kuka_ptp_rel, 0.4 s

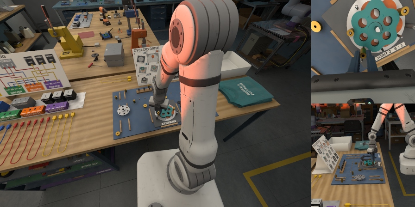R joints -12 19 135 0 26 33, 416 75 80, 1 0 -100, -36 -93 0, 14. Torso joints 544. Base. Head -6 52. Camera -1 141 708, 61 -7 -79, -11 -99 0

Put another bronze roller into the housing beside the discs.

PTP_REL {A1 0.10, A2 1.45, A3 0.01, A4 0.03, A5 -1.45, A6 -0.13}
GRIP(0.0)
